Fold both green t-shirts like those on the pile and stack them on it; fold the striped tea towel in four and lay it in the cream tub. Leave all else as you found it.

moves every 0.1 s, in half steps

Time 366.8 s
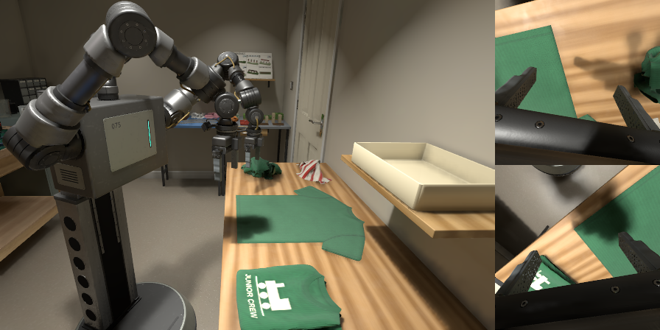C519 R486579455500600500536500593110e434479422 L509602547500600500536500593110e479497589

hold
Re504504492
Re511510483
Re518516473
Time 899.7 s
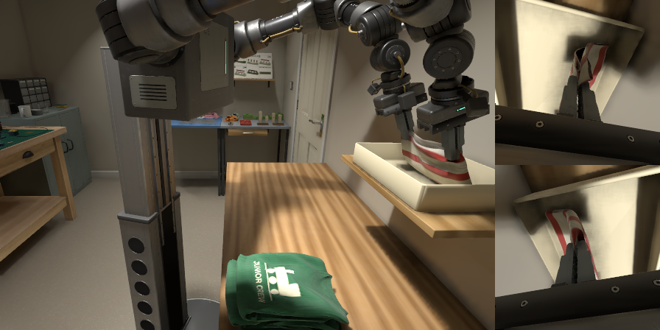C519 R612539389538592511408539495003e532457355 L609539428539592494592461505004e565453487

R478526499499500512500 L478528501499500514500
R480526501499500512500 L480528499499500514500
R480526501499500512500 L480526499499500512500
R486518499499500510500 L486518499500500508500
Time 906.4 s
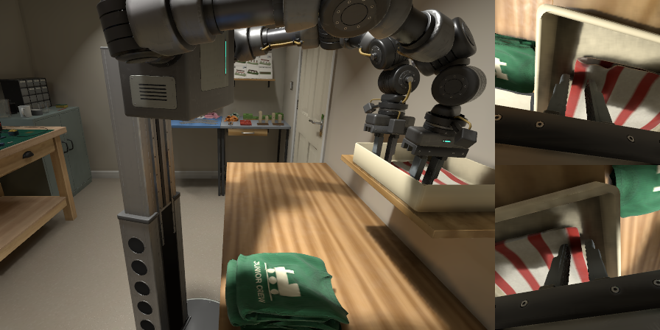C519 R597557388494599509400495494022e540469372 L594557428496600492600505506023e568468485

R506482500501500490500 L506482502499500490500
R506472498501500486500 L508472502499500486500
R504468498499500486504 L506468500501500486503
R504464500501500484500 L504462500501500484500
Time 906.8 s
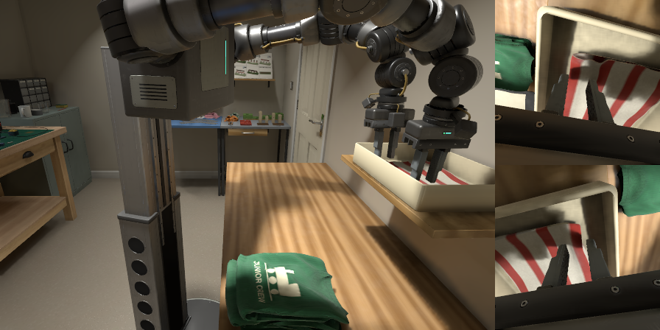C519 R598552388503600509400503494026e538465367 L596553428504600491600496506026e568464487

R504462500501500482500 L504458500501500482500
R504454500501500478500 L504456500501500478500
R504450502501500478510 L504452500501500478511e490454505
R502444502501500478500 L502446500501500478500
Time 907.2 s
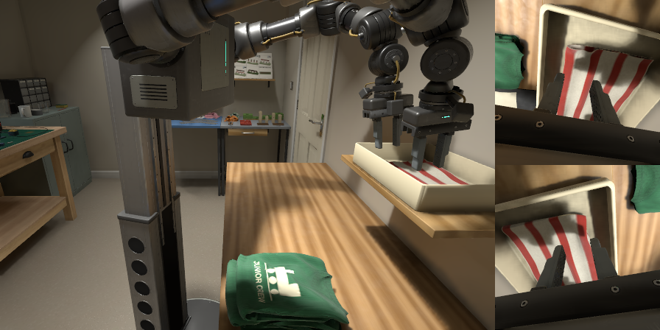C519 R599545388515599509401515494036e533458358 L596545428516598492599485506037e567457489

R500442500503500478518 L500440500501500480517
R496438500501500480500 L496438500501500480500
R490436499501500482522 L492436500501500482521
R486432499501500482500 L484432499501500482500
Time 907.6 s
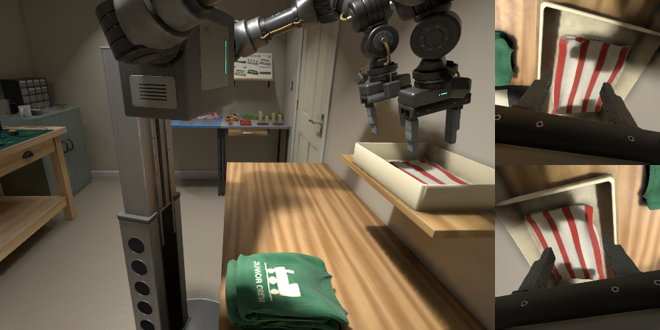C519 R598532388529595510405530494072e528452350 L596532428530595492595470506072e564448490

R480428499501500482522 L480428501503500482522
R474424499501500484500 L474424499501500482500e466434496
R472424498501500484500 L474424499501500484500e456424494
R480448499 L480448499501500490500e464442494
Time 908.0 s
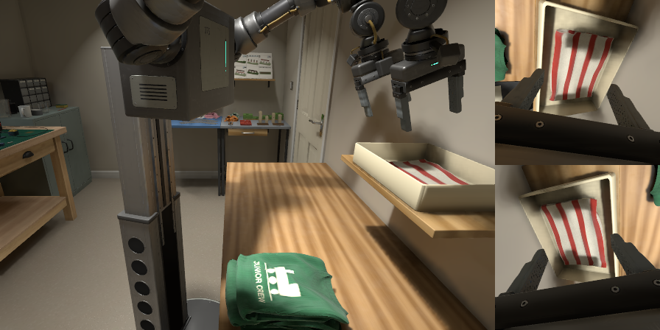C519 R593519388539591511409540495090e520444343 L591519428540591493591460506090e558436490

R490476501 L490476501
hold
hold
hold
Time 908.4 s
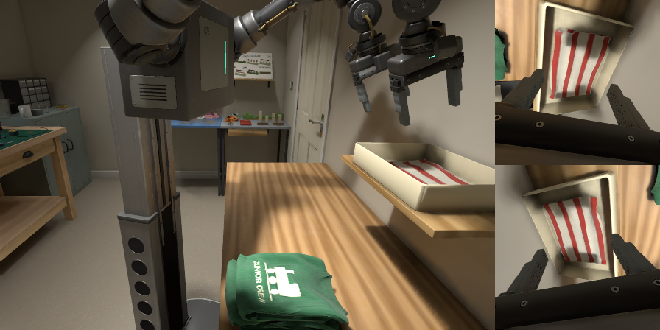C519 R593517388540591511409540495090e519443342 L591517428541591493591459506090e556433489

hold
hold
R494498498 L492496498
R496498498
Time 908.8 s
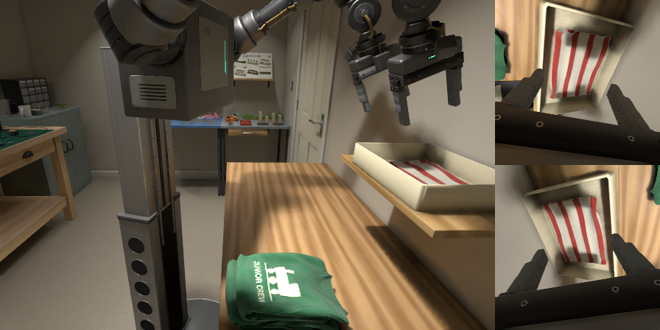C519 R593517388540591511409540495090e519443342 L590517428541591493591459506090e556433489

hold
hold
hold
hold
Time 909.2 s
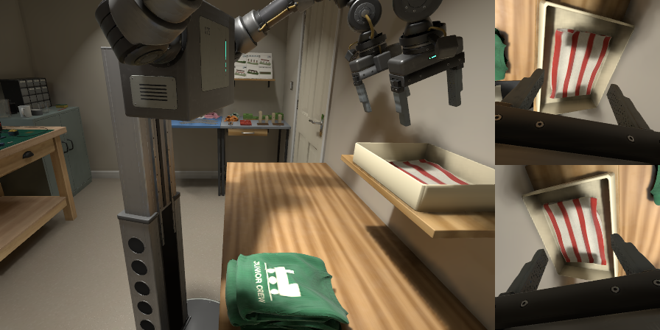C519 R593517388540591511409540495090e519443341 L590517428541591493591460506090e556433489

R469502486500500506506 L465502512500500506506
R439506473497500512512e472488472 L435506520499500512512
R420508459497502516500e464486464 L414508527499500516500
R418510459497502516513e464488464 L414510529499500516513
